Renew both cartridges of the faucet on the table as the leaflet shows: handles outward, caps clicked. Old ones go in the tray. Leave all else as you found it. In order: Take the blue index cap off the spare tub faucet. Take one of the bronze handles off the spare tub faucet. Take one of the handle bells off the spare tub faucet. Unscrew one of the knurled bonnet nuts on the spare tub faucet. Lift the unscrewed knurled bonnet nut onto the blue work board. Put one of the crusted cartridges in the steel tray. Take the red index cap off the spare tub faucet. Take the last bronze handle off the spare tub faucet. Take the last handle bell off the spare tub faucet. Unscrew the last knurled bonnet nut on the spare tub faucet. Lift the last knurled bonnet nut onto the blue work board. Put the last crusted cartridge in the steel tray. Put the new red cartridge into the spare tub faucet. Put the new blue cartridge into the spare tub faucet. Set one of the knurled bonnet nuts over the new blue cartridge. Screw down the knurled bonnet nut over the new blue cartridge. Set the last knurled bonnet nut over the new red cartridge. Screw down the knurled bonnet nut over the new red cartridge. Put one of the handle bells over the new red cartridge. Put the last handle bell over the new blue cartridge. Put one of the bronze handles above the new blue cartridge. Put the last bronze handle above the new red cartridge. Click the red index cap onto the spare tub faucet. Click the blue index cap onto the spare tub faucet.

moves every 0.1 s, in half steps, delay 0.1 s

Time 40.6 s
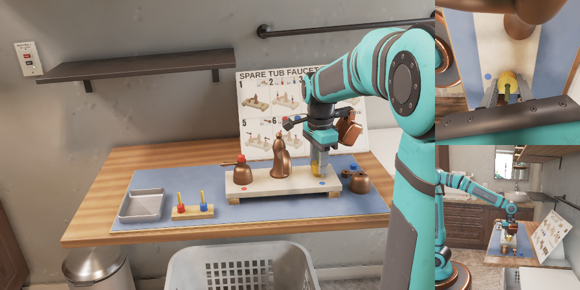C526 R562637476500600500459500591037

R500498500500372500500
R500498500500372500500
R500498500502374501500
R500498500502374501500
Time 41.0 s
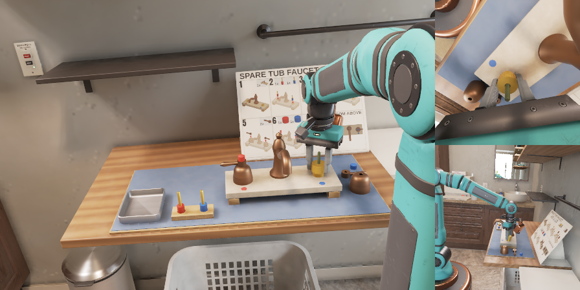C526 R562637476500600500407500536037

R500498500500374500500
R500498500500380500500
R500498500500416500500
hold
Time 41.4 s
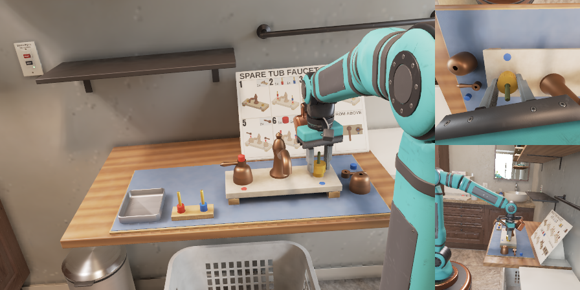C526 R562637476500600500407500463037

R500498500500488500500
hold
hold
R500498500500516500511
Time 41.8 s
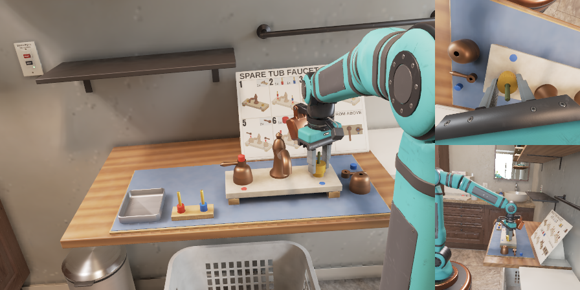C526 R562637476500600500412500453037

R500498500500536500500
R500498500500572500500
R499498498500600500500
R499498498500620500500
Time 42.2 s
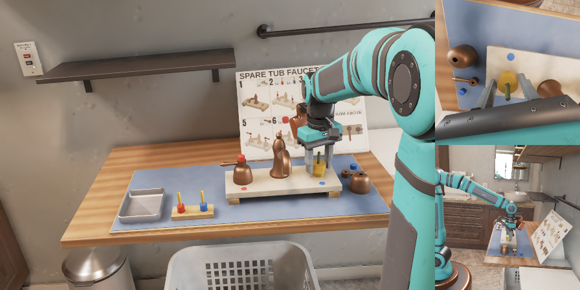C526 R562637476500600500402500478048

R499498498500626500500
R501498498500626500500
R501498498500626500500
R501498498500626500500
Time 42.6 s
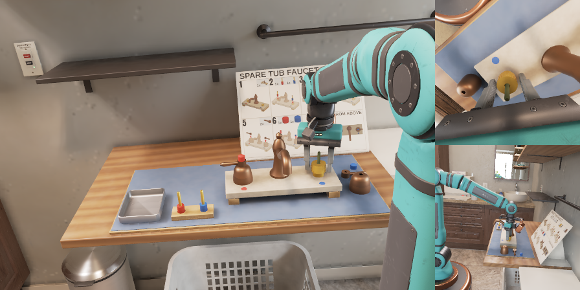C526 R562637476500600500414500552048

R501498498500626500500
R501498498501626498500
R498498499501626498500
R498498499500626500500
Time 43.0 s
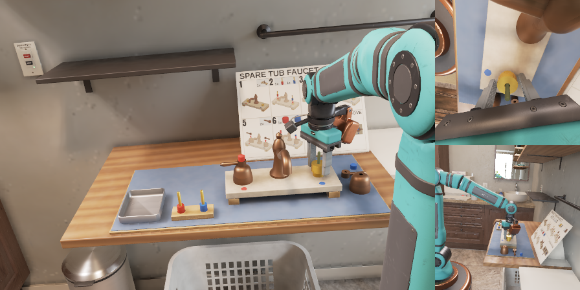C526 R562637476500600500475500597048

R499498498500626500500
R501498498500628500500
R501498498500628500500
R501498498500626500500
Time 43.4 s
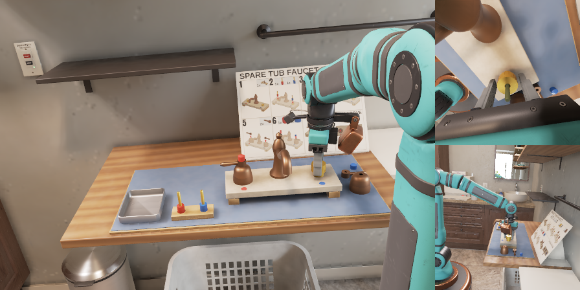C526 R562637476500600500550500587048

R501498498499618502500
R501498498499584502500
hold
hold
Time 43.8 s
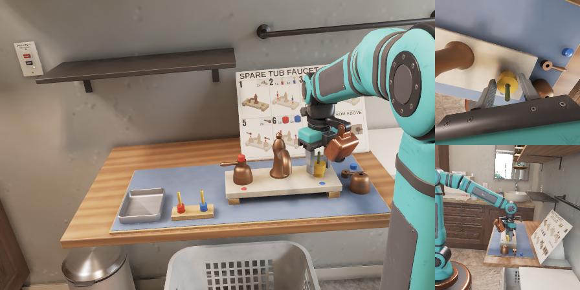C526 R562637476500600500592500539048

hold
hold
R499496498500484500460
R499496498500464500460
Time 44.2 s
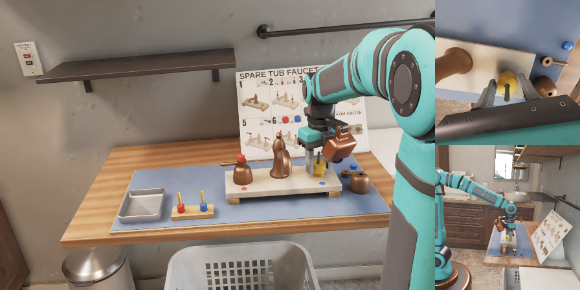C526 R562637476499600500593500538044

R501496498500430500462
R501496498500400500500
R501496498501382498500
R501498498501374498500
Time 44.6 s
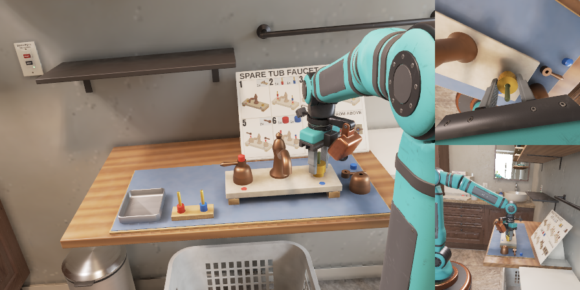C526 R562637476499600500567500574037

R500498500500374500500
R500498500500374500500
R500498500502374501500
R500498500502374501500
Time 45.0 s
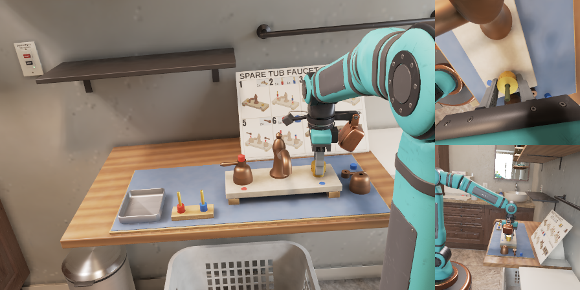C526 R562637476500600500496500600037

R500498500502372501500
R500498500502372501500
R500498500502374501500
R500498500502374501500
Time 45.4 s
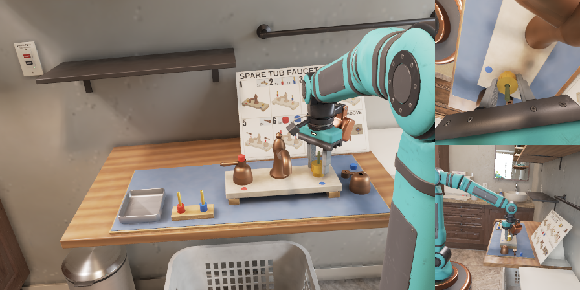C526 R562637476500600499427500568037

R500498500502374501500
R500498500502374501500
R500498500502374501500
R500498500501380502500
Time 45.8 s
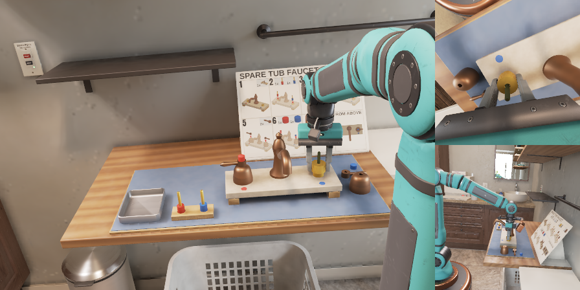C526 R562637476500600500400500498037

R500494500501416502500
R501490498500458500500
R501490498500488500500
hold
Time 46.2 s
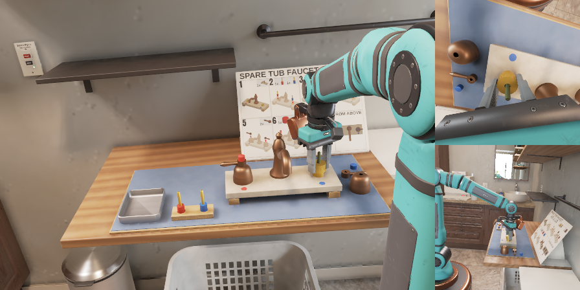C526 R562636476500600500412500453037

hold
hold
R499476498
R499454498
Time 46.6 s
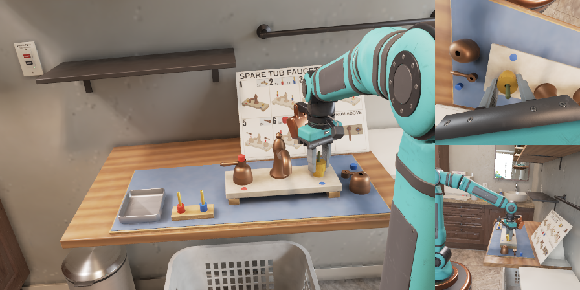C526 R562636476500600500412500453037

R499430498
R501418498
R503418497
R509428490500504500500
